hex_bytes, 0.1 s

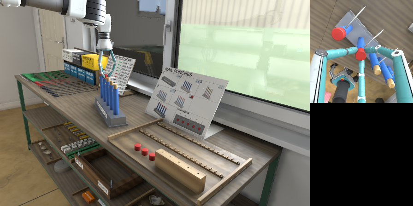R -270 300 1258, 0 100 -1, 68 -1 -73, 20, tips 0 -17 198, 12 7 198, -16 10 199. Base. Camera 509, 1 34 94, 100 -4 0

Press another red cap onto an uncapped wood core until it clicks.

800800800800800800EDA80676682D8C685484673288D866800800800
